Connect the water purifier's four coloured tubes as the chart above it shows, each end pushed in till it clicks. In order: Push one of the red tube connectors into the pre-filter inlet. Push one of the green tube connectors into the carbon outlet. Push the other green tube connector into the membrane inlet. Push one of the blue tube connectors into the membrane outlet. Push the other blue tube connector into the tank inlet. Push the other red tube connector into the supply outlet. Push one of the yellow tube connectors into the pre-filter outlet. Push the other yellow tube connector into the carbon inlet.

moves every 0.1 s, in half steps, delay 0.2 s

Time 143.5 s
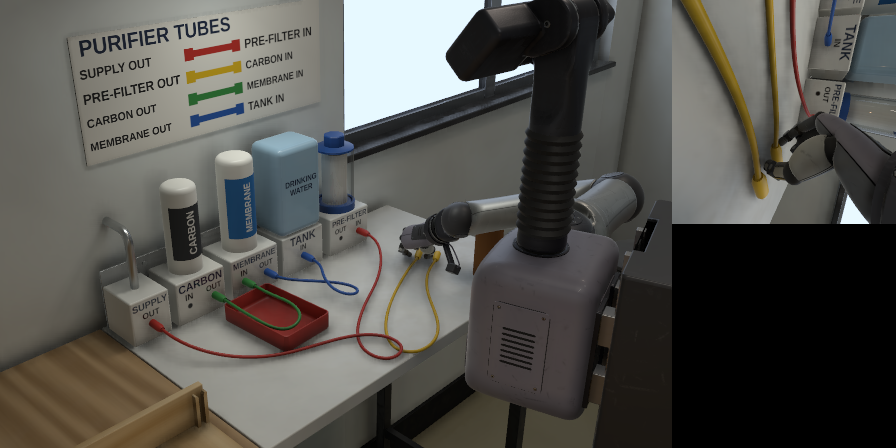C525 R545693622519575563404500529012t513522604i513557605m506536561r492534554e623634559

Rt502518493i503482493r500500498
Rm500500497r500500498
Rt502515495i502484494r500500498
Rt503517493i499482492m500500497r500500498
Rt504518493r500501498
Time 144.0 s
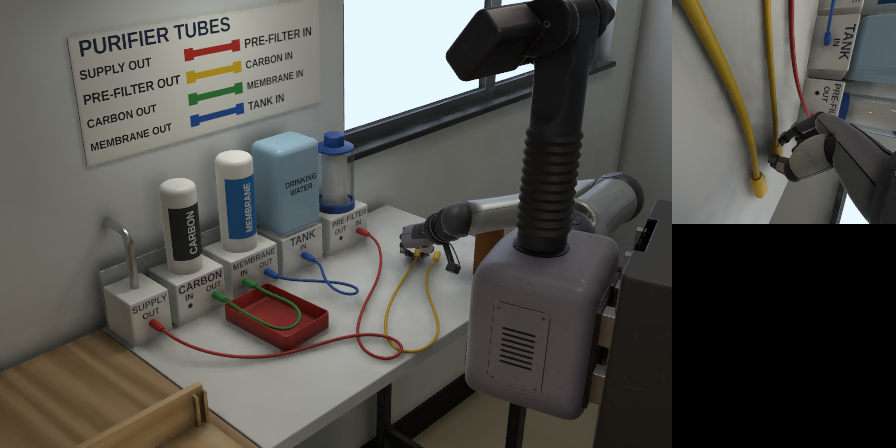C525 R545692622519575563404500529001t513530602i517551604m506536557r492534551e623634559

Rt505520492i500481492m500501498r500501498
Rt504516494i502485494r500501498
Rt504518493i502483493
Rt504520492i501481492m500501499r500501499
R496486499500498500500t504519492i503482492
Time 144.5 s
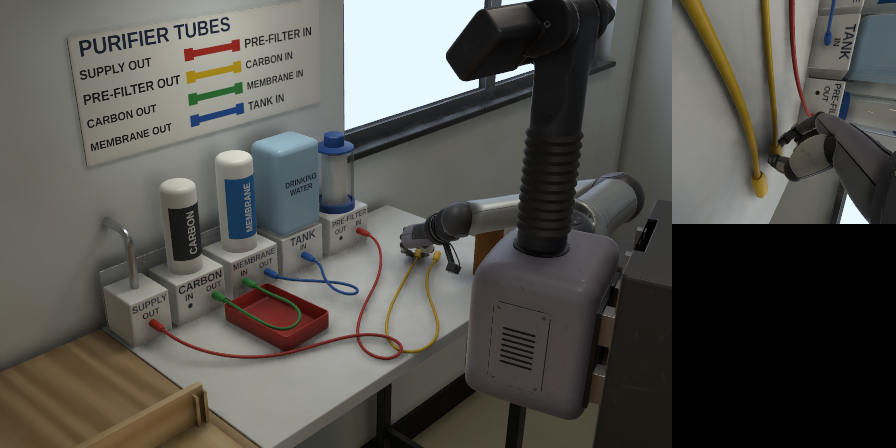C525 R545692622519575563404500529002t513529603i515551604m506537553r492535548e623634559

R494468498500496500500t504519493i503483493
R492460494500486500500t504519492i500481491
R491454492500472500500t503515494i499484493
R490456487498458499500t503508497i500492497r500501499
R486458486498448499500t501507498i501494498
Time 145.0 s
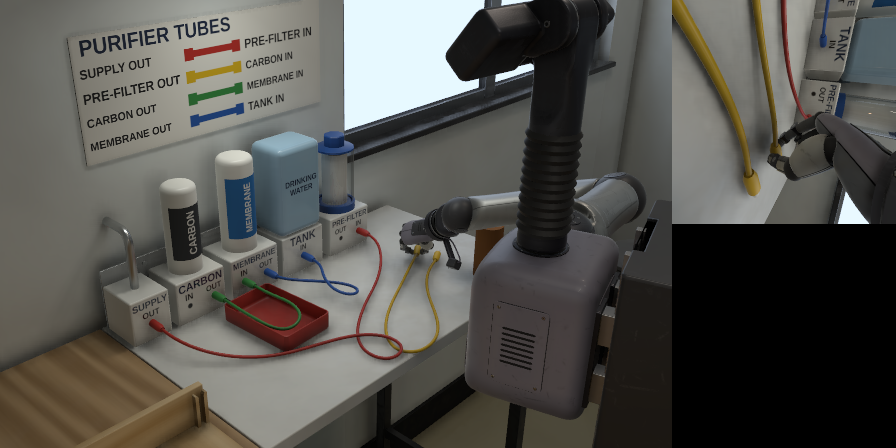C525 R544689622517575563404500526002t513529603i515551604m506538552r492536547e624634558

R478462482497440500500t501509497i501492498
R472466480497436500500t500512496i502489496
R461472479497432500500t500514495i502486495
R452478477497432500500t500516494i503483493
R435492478497432500500t501518493i504481492
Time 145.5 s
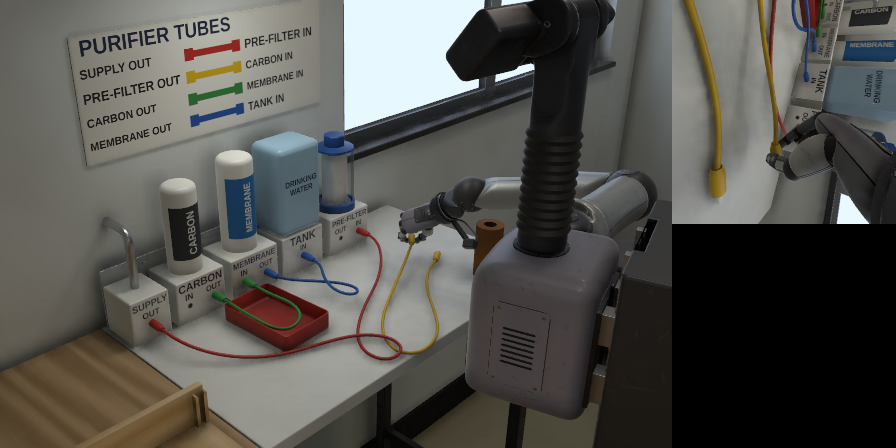C525 R541681619495577564400501491003t515529603i513551604m506538552r492537546e627631556

R420504484496436499500t501519492i504480491
R410518497496448499500t500515494i501484493
R407526510494462498500t502507498i494491496
R417528520496476499500t505505498i499493497
R429524527496486499500t504506498i500493498
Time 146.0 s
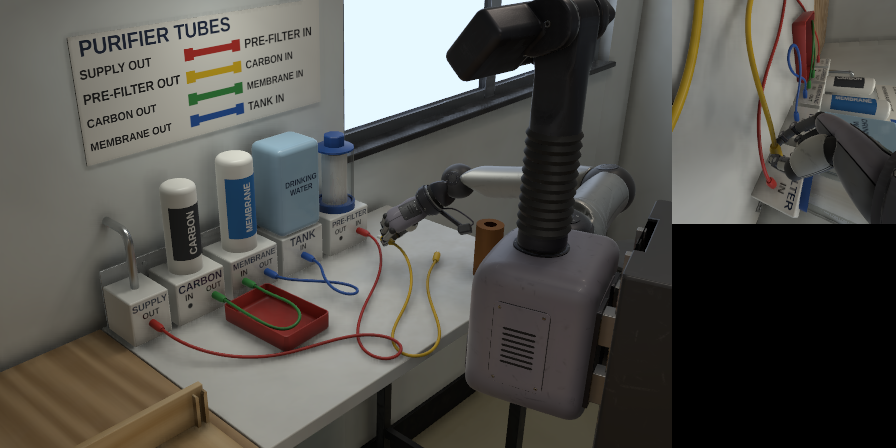C525 R527680615468578553415501448002t511530603i516551604m506538552r492537546e618631563

R446518526t502508498
R460510524t500508498
R475504515i501492498
Ri501491497
R496498502t499508498i501490497
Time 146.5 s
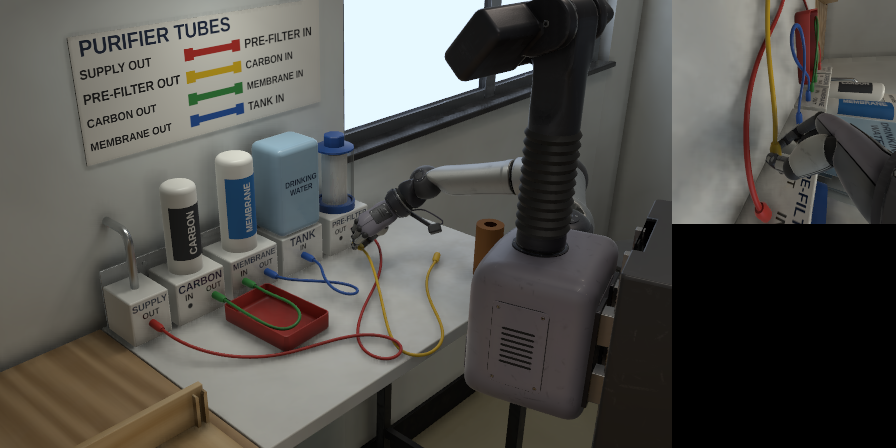C525 R513685620463580547421499439003t515529603i513551605m506538552r492537546e601629571

hold
hold
Rt500510497
hold
hold
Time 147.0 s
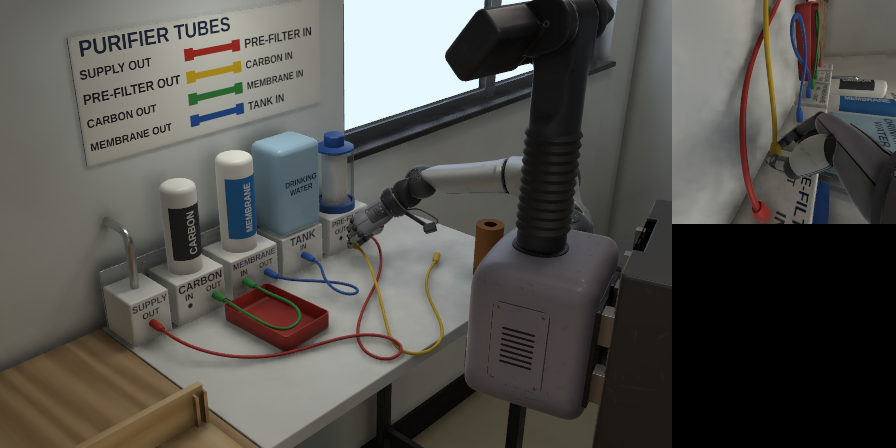C525 R511686622463580547421500439003t514529604i513551605m506538552r492537546e599629572

hold
hold
R501498498
hold
hold
R501498498t499509497i502490497
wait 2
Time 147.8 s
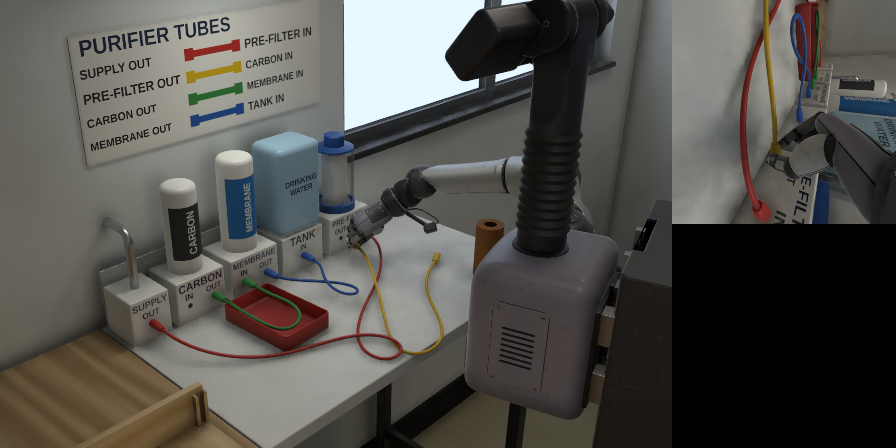C525 R511686622463580547421500439003t514529604i513551605m506538552r492537546e599629572

hold
hold
hold
hold
hold
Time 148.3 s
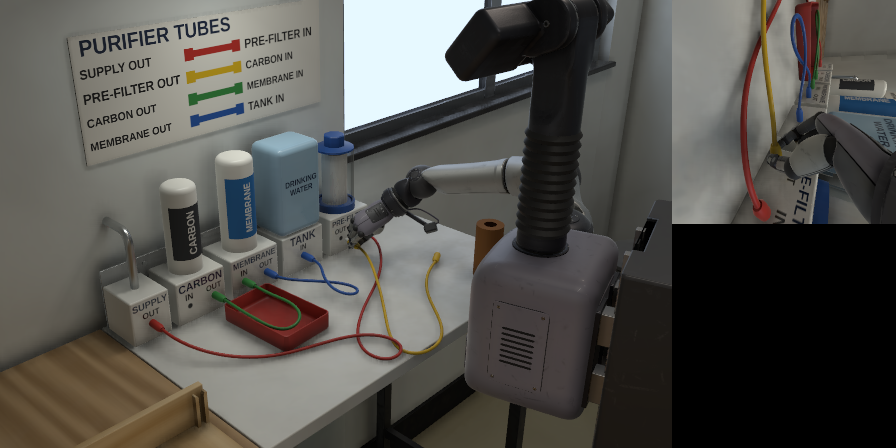C525 R511686622463580547421500439003t513529604i514551605m506538552r492537546e599629572

hold
hold
hold
hold
hold
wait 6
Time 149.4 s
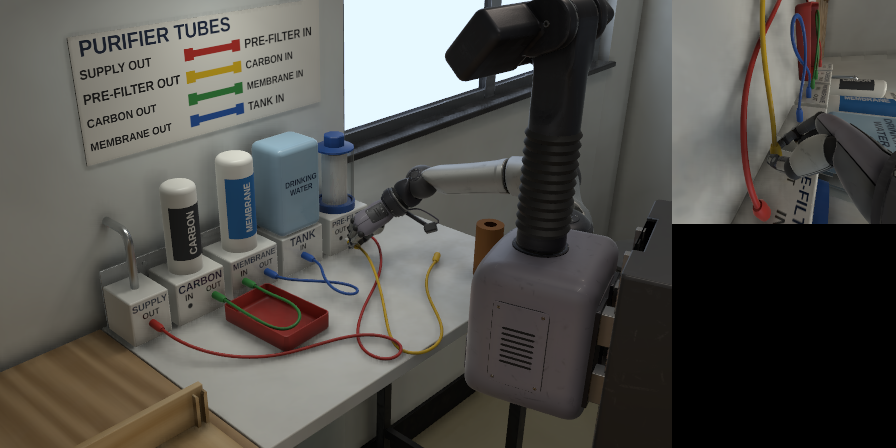C525 R511686622463580547421500439003t513529604i514551605m506538552r492537546e599629572

R494498498
R488496498
R486496501
R486496504
R489498507
R491498508
R493498505
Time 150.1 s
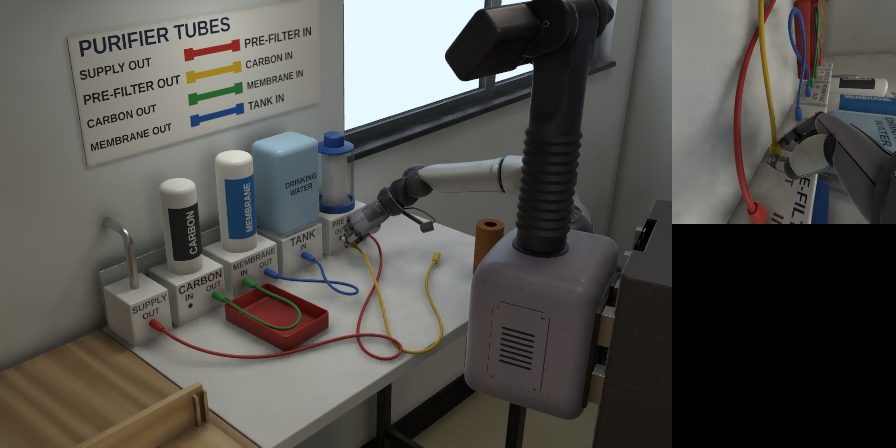C525 R509685622463580547421500439003t512529604i514551605m506538552r492537546e597629572

hold
hold
R498498499
hold
hold
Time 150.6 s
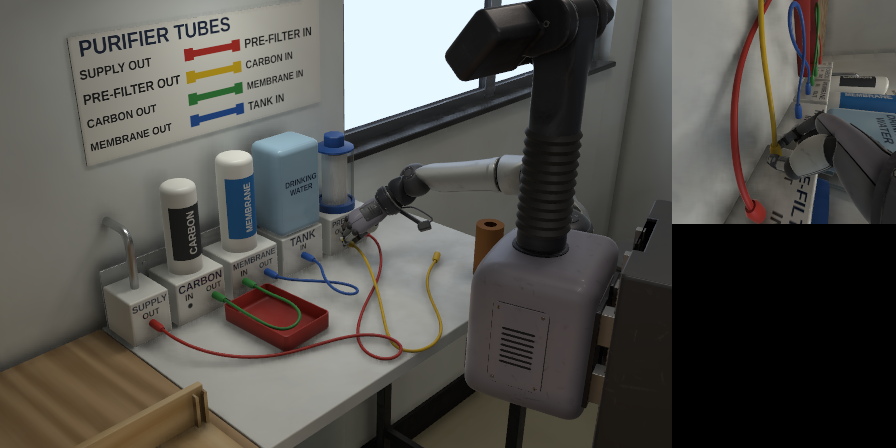C525 R508685624463580547421500439003t512529604i514551605m506538552r492537546e595629572

hold
R502498501t502512496i502486495
R502498507t502513496
R498496512
R493496515
R488496518t503516494i502483493
R484498520t503519492i503480491
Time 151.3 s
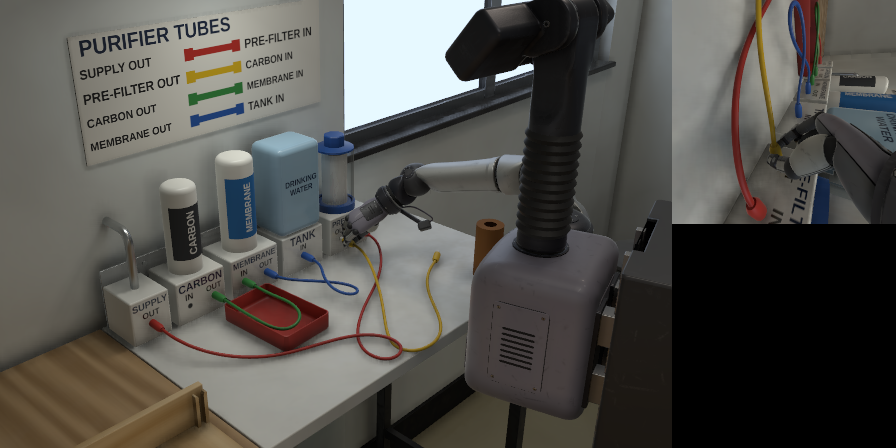C525 R508685624463580547421500439003t513529604i514551605m506538552r492537546e595629573

R484498520501500498500t503523490i503477489
R482498522t503526488i505475487
R484498523t503529486i506473486
R484500523t503530484i506472484
hold
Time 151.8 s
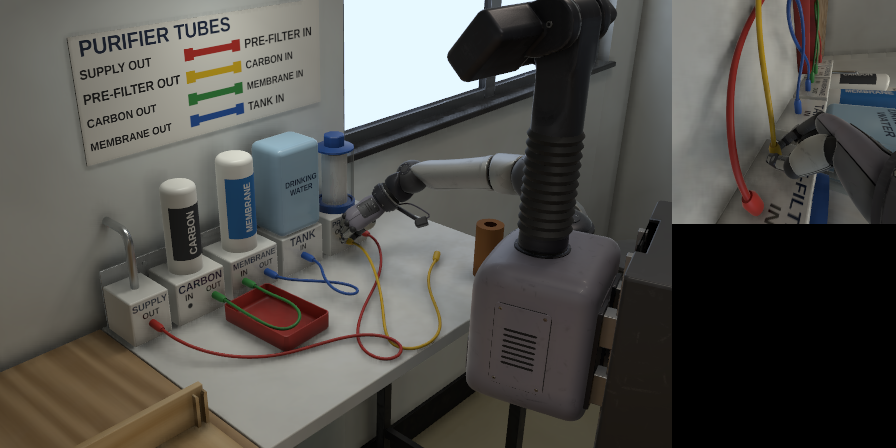C525 R507685627463581547422500438002t514529604i514550604m506538552r492537546e590629573

R490500515
R495500509
R499500502
R503500497
R503500493
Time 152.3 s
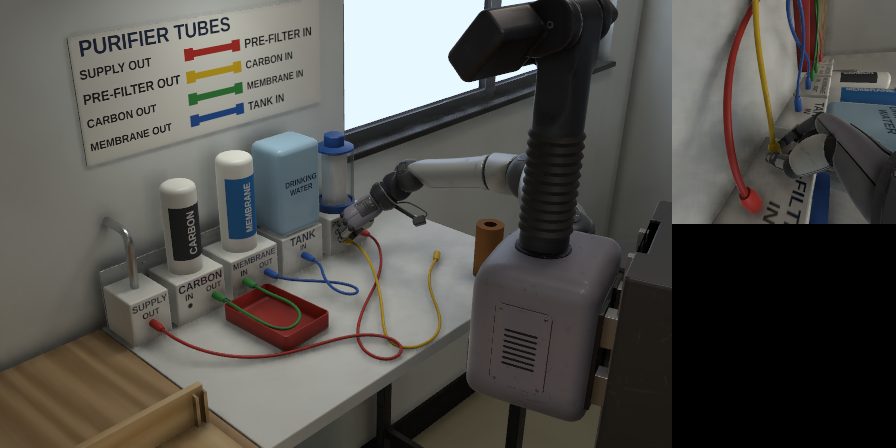C525 R506685627463581546422500438002t516530604i514550604m506538552r492537546e589629574

R503500493
hold
R501500496500500500500t503527487i505474487
R501498496t503519492i504481492
hold
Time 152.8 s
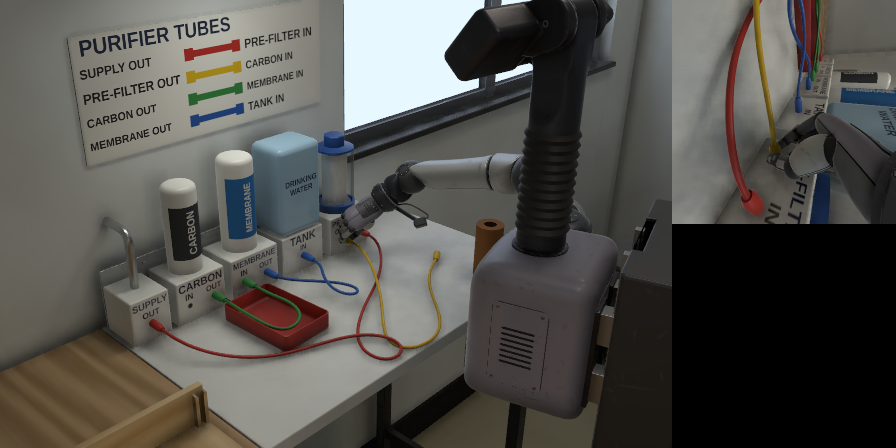C525 R506685627463580547421500439002t514530604i513550604m506538552r492537546e591629573

Rt503523490i504478490
Rt504526488i505475488
Rt505529485i506473485
Rt505530484i506471484
hold
Rt503516494i503485494
R500498497t500499500i500500501
Rt500498500i500502500
Rt500497500i500503500
R504492495t500497499i500503499
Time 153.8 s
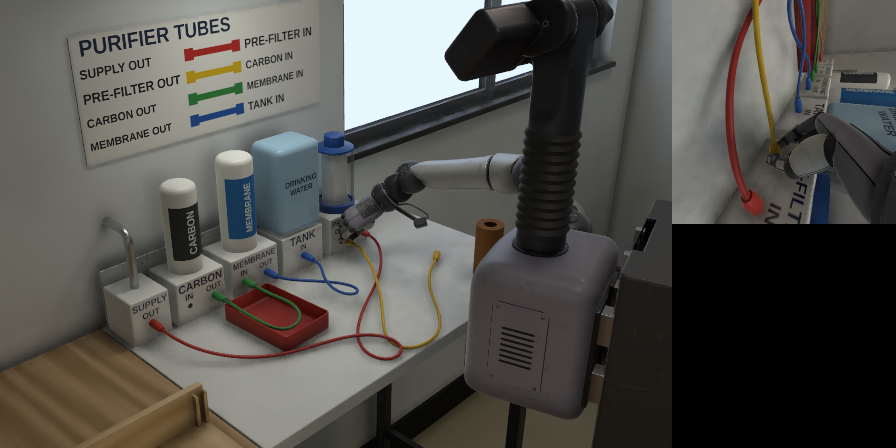C525 R507685627463580547421500438004t514528604i513552605m506538552r492537546e591629573

R510480488t500491500i500508500m500500502r500499502
R523462478501506498500m500499505r500498505
R542450467501516498500r500498506
R564448459501534498500i499502500m500500505r500498506
R582454456502552501500t499499500m500500505r500499504
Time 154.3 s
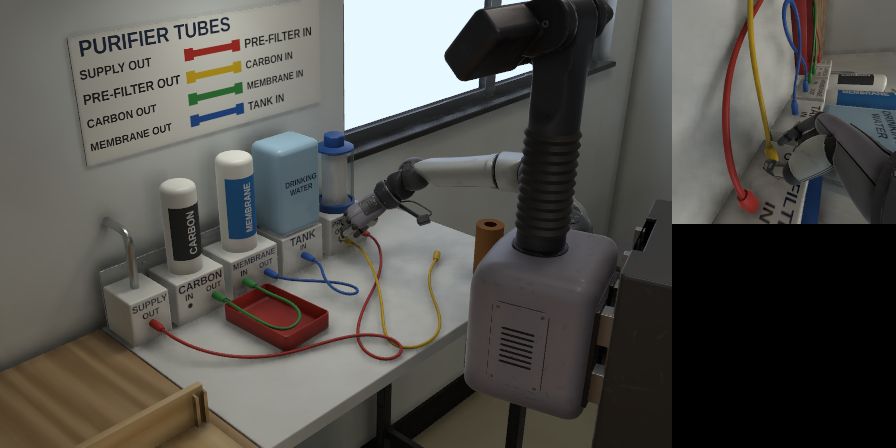C525 R509682625465580548420501440016t513520604i513560605m506537555r492535549e594628573

R593466455503566503500m500500505r500499503e622528445
R598474461505574504500r500500502e612524439
R600484465506578502500
R598490471504578501500
R591498476504576501500
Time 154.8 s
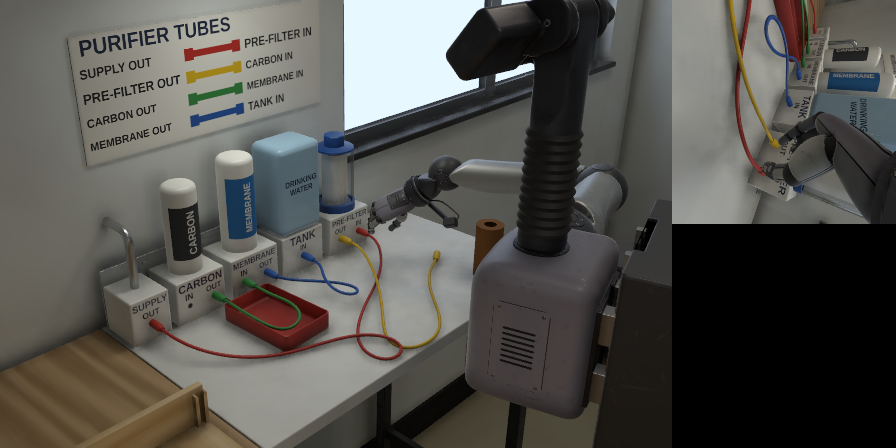C525 R525675617483580558405501470018t512518604i512561605m506537562r492534555e617632563

R585504481504572501500
R574514488504564501500
R565522493504554501500
R550532499503540500500
R533538506
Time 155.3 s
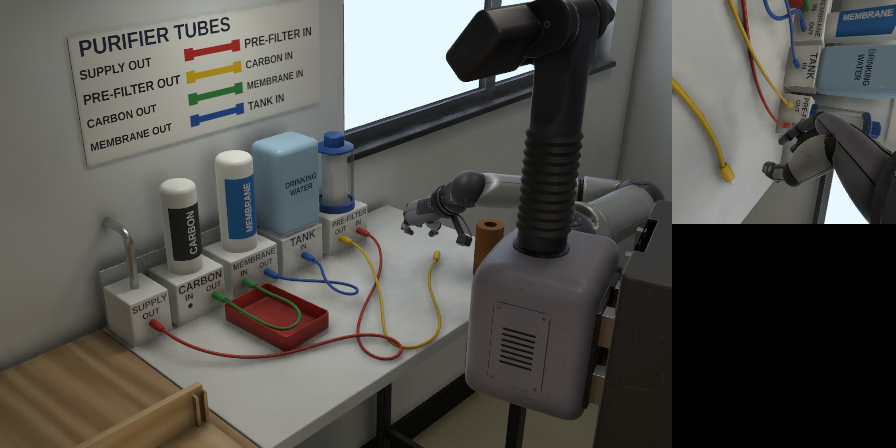C525 R546675612516578561403501525018t512518604i512561605m506537562r492534555e630635553

R518534507500512500500
R508522506
hold
hold
hold
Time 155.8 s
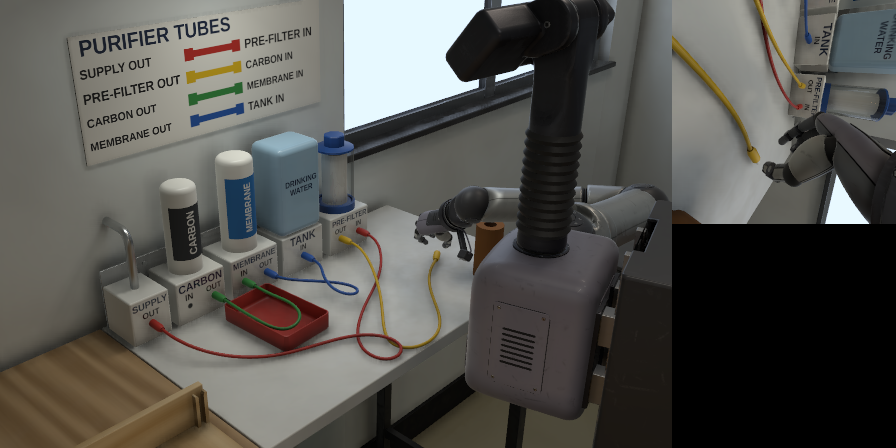C525 R553682613525577558408500539018t512518604i512561605m506537562r492534555e631636551

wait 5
R496500499
hold
hold
R498498499
hold
hold
R501510506
R504522514500502500500
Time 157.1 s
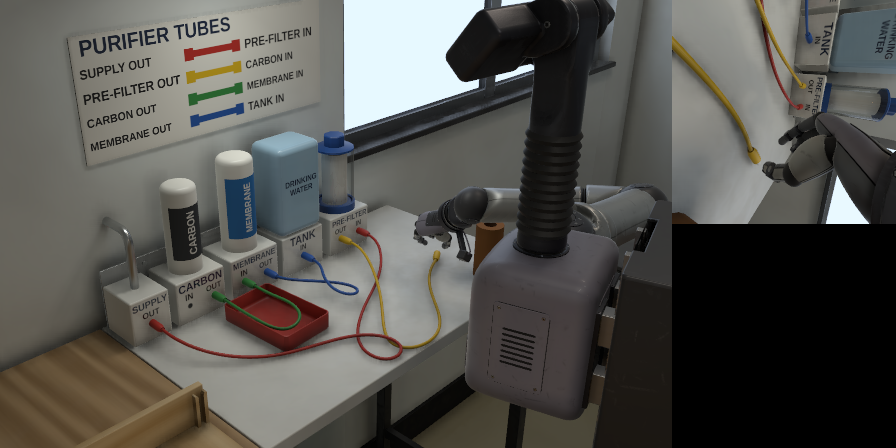C525 R552682613525577558408500539018t512518604i512561605m506537562r492534555e631636551

R506534521
R508540525500502500500
R507538523500502500500
R506536518
R504528514
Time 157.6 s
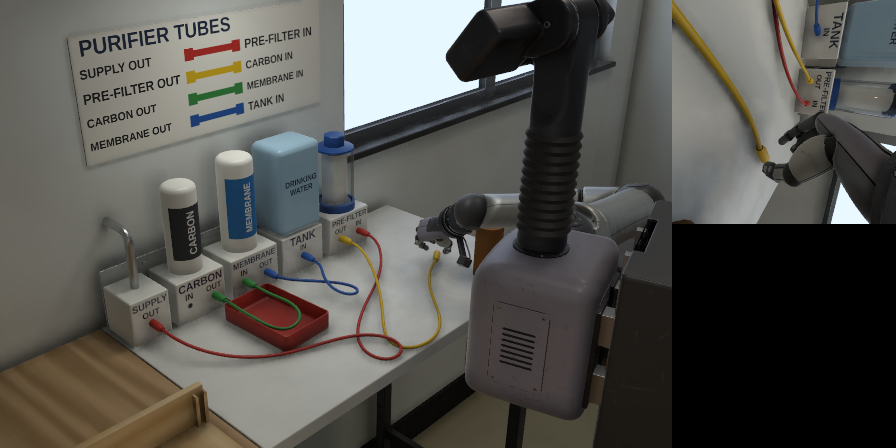C525 R554687617525577558408500540018t512518604i512561605m506537562r492534555e630636552

R504520508
R500512503
R499504502
hold
hold
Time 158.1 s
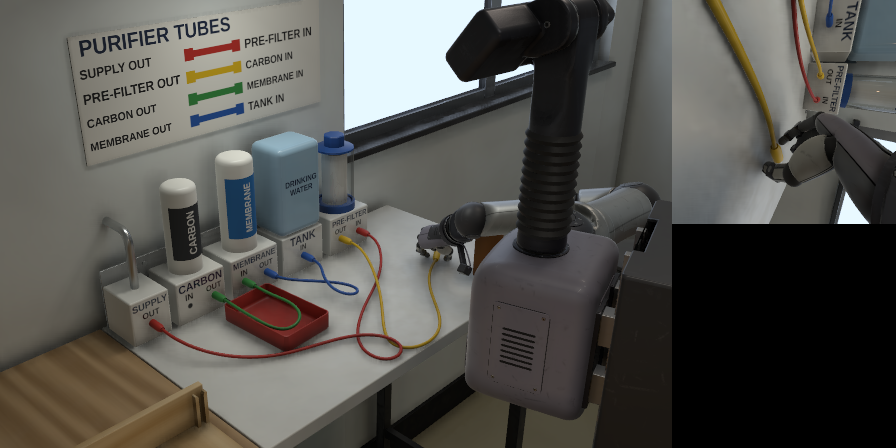C525 R555692619526577558409500540018t512518604i512561605m506537562r492534555e629636554

hold
Rt500503500i500497500
Rt500504500i500496500
hold
Rt500503500i500496500
Rt500503500i500496500
Ri500496500
Rt500503500i500496500
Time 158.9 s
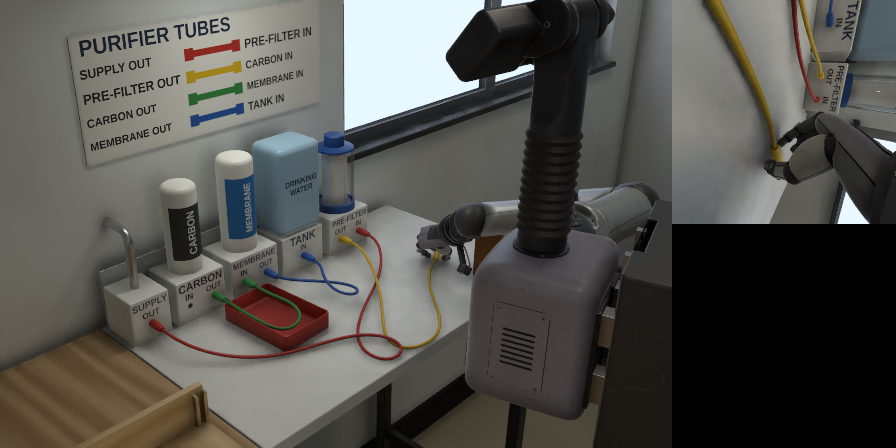C525 R554692620526577558409500541013t512522604i512557605m506537562r492534555e629636554

Rt500503500i500496500
Rt500503500i500496500
Rt500503500i500495500
Rt500503500i500495500
Rt501500500i500498499
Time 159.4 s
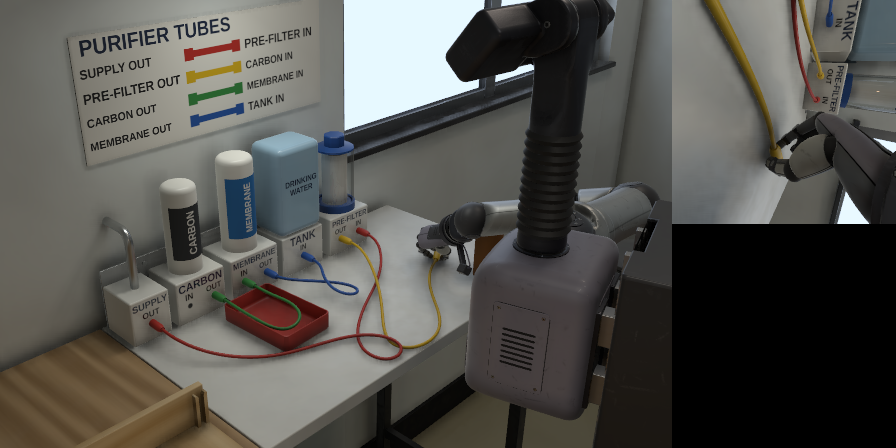C525 R554692619526577558409500540007t512525604i513553605m506537562r492534555e629636554

Rt501509497i502489496m500500499r500500499
Rt502518493i503481491m500500497r500500497
Ri503483493
Rt501509497i502490496m500500497
Ri502490497m500500497r500500498
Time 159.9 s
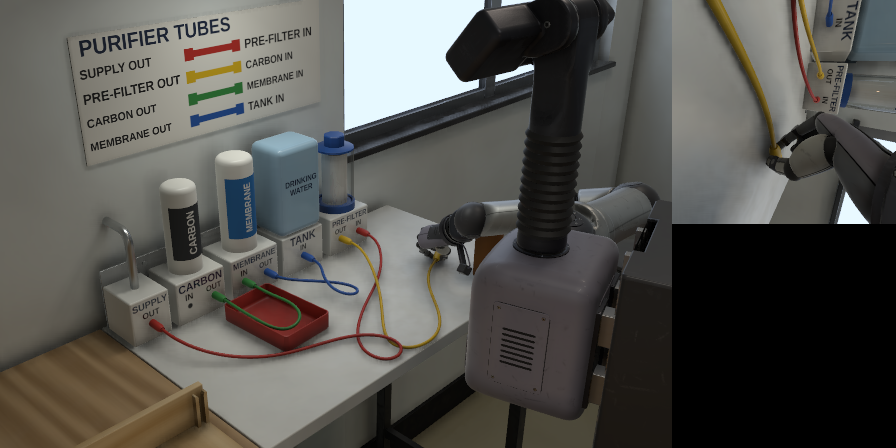C525 R554692620526577558409500541004t513527604i513550605m506537562r492534555e629636554

Rr500500498
Rm500500497r500500498
Rt501511497i502489496r500500498
Rt501514496i502487495m500500498r500500498
Rt501507498i501493498r500500499
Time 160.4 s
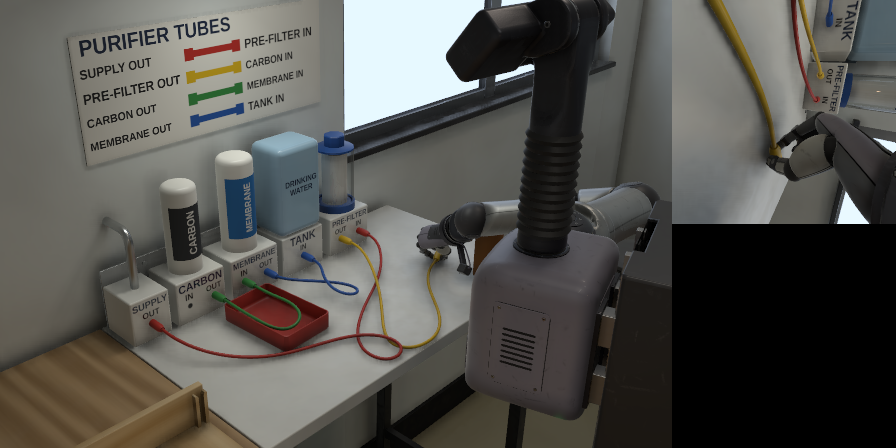C525 R555692619526577558409500541004t513527604i513549605m506537557r492534551e629636554

R498498499t500499500i500500501m500500501r500500501
Rt500498500i500502500
Rt500497500i500503500
R498500499t500497500i500504499
R498502496t500497500
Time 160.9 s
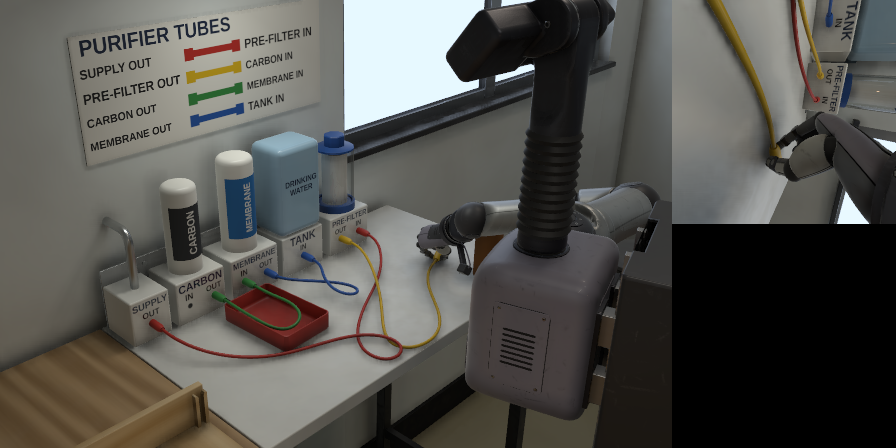C525 R555692619526577558409500541005t513526604i513550606m506537556r492534550e629636554

R498504496t500499500i500503500
R498504496
Ri500502501
hold
Rt501501500
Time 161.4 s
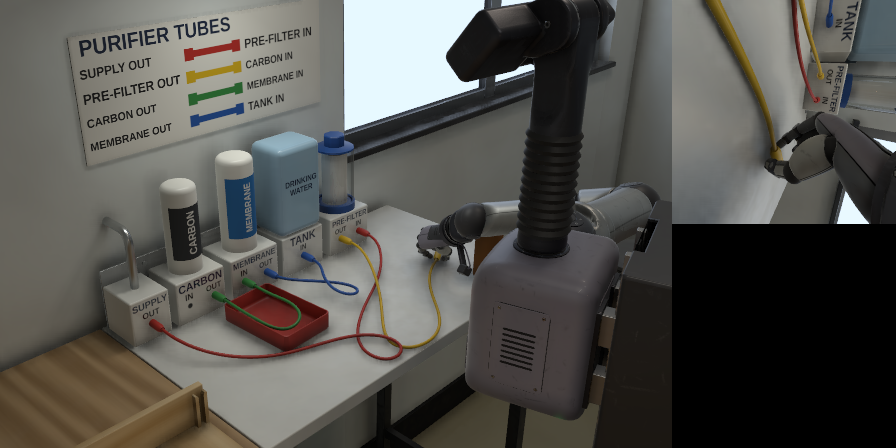C525 R554692619526577558409500541010t512523604i513554605m506537557r492534551e629636554

Ri500503500
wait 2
Rt500503501i500498501m499499506r500500505
Rt500504501
Ri500496500
Rt501506500i501494500
Rt501507500i501493500
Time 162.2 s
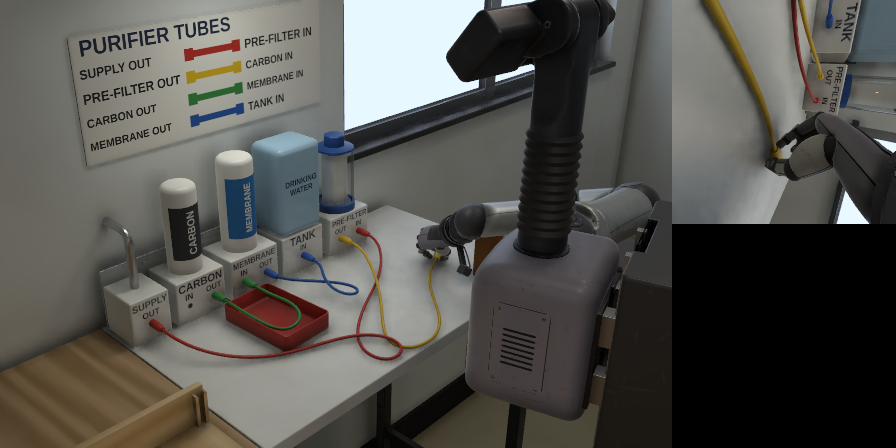C525 R554692619526577558409500541007t512525605i513554606m505536562r492534555e629636554

Rt501505500
Rt501510496i502490496m500500499r500500499
Rt502519492i503481491m500500497r500500497
Rt503526487i505474486
Rt503524489
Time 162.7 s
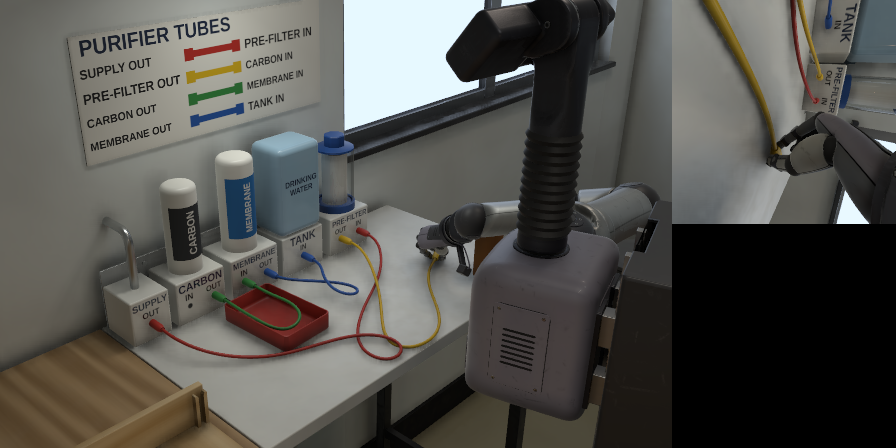C525 R554692619525577558409500540003t512529605i513552606m505536562r492534555e629636554

Ri505474488m500500497r500500498
Rr500500498
Rr500500498
Rm500500497r500500498
hold
R500494497r500500498
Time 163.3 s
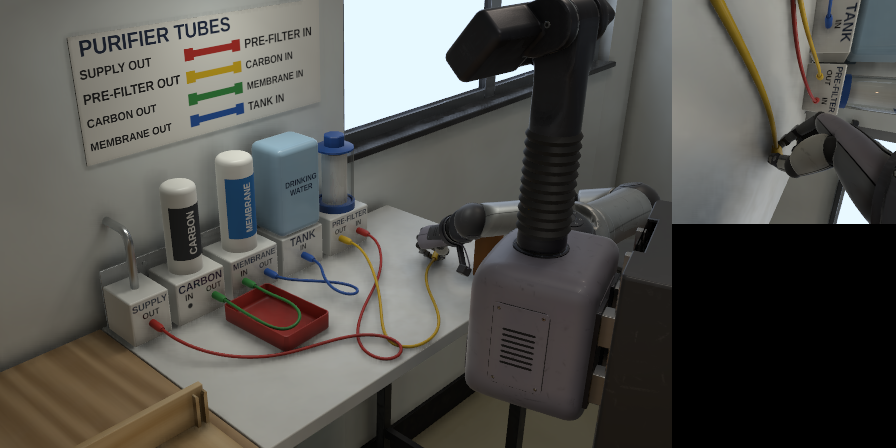C525 R554692619525577558409499540001t512531604i513551606m505537557r492534550e629636554

R498476496500500500500m500500498r500501498
R488456490501498498500
R475438480503496500500t502516494i503479492m500500498r500501498
R457426468503494500500t501510497i502486495m500501498
R443418456501492498500r500501499
R428414446503490497500
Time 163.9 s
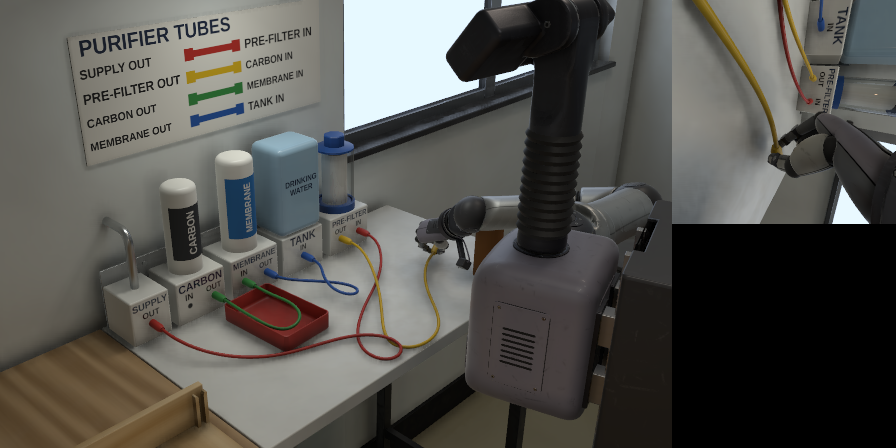C525 R553687618525577559408500540001t512530604i514551606m505537554r492535548e629636553

R415414436504490495500t503512496
R405420430505488497500
R398428425507486495500
R392440423507486495500
R388454419507484495500
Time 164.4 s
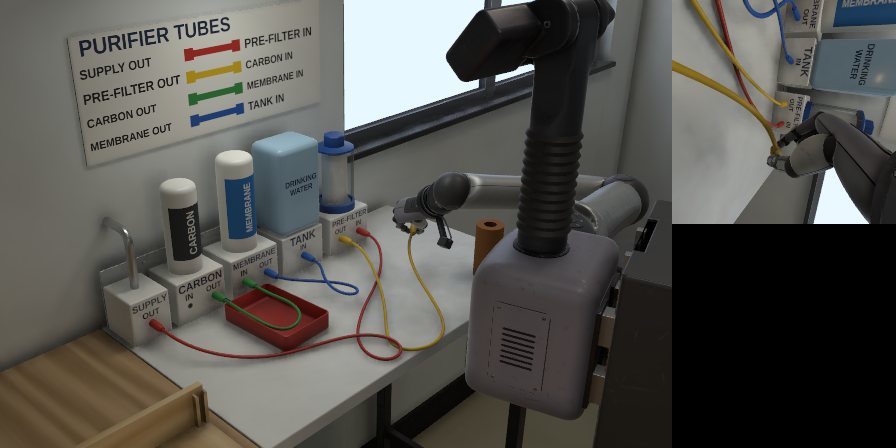C525 R540672609523576561406500534003t512529605i514550606m505538553r492536547e623634559

R386466415509484495500
R387478411511482496500
R389486408514482499500
R390494403514482501500
R393504400516482503500
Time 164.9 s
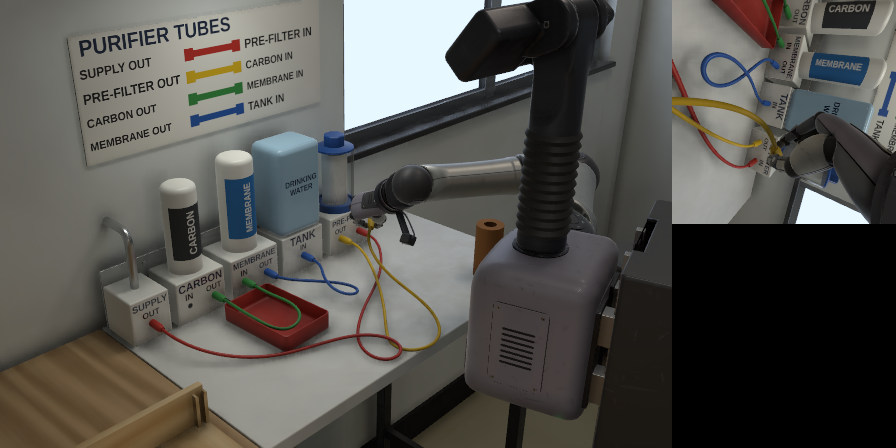C525 R518661593518571567403502524003t512528605i514550606m505538553r492536547e604627570

R397512398516480503500e370482508
R397518398516480505500e366492497
R400524398515480507500e366502487
R397530401514480509500e365508476
R398538404512482507500t503513496i501488496
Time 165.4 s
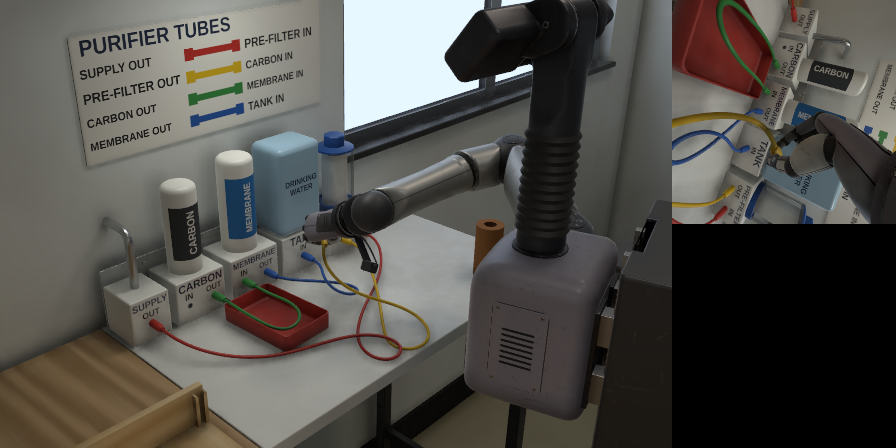C525 R495661574509564577401500511003t512528605i514550606m505538553r492536547e577621574

R397548411512484507500t503514495i501487495
R396556418511486506500t503517494i502484494e376506446
R395562430511486506500t503519493i503482493e379494433
R396562444508488506500t503522491i504480491e385478420
R401560461506490505500t503524490i504478490e401478419
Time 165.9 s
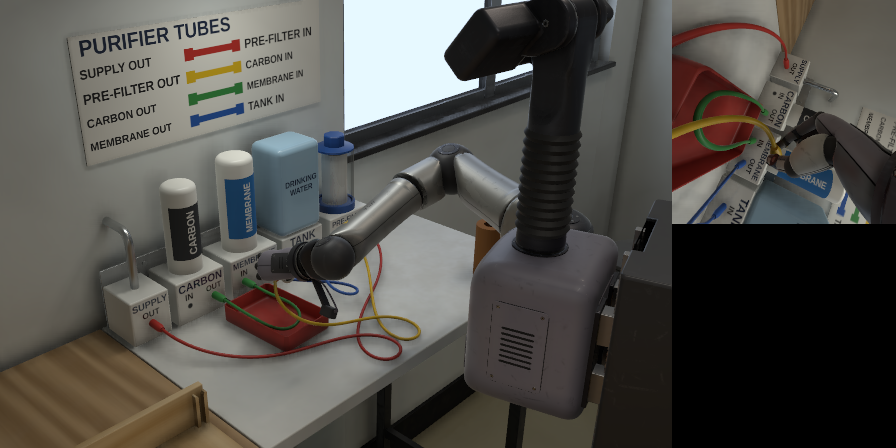C525 R471670554495555583400494498003t513529605i513550605m505538553r492536547e549623567

R410554478t504526488i505475488e416482422
R420546494502496504500i505476488e435488431
R432536504e450496444
R446526513500498503500e464496455
R461514517e477500471
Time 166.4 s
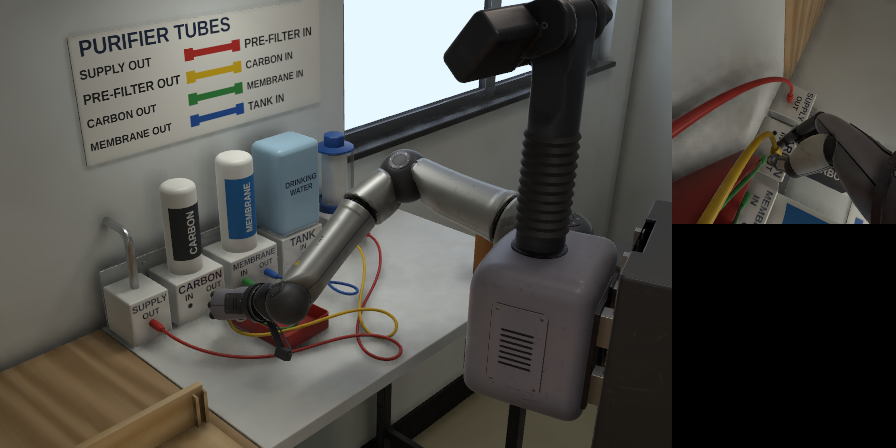C525 R450682547489551585401492492002t512529604i514550605m505538553r492536547e529620551

R475506515e487496481
R487500510t503519493i503482493
Rt503512496i502488496
hold
hold
